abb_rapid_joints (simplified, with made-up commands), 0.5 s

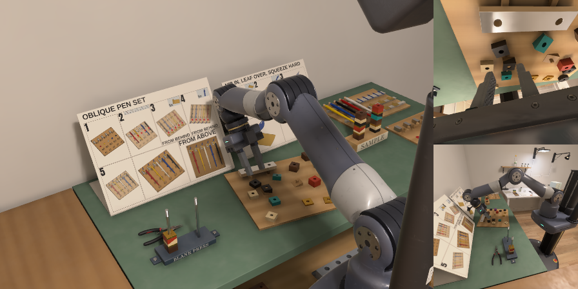R joints 12 72 34 -6 105 -11, 580 -131 70, -53 0 -85, -1 -100 1, 36. Torso joints 531. Base. Camera -283 668 876, 68 -52 -52, -63 -78 -4
MoveAbsJ [11.6,72.3,34.4,-6.3,104.7,-10.9], v10, fine, tool0;
g_MoveTo 36.3;
Set_torso [531.1];
Set_base [0.0,0.0,0.0];

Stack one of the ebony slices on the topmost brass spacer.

MoveAbsJ [11.6,74.9,34.6,-6.4,102.0,-10.9], v80, fine, tool0;
Set_base [0.1,0.0,0.0];
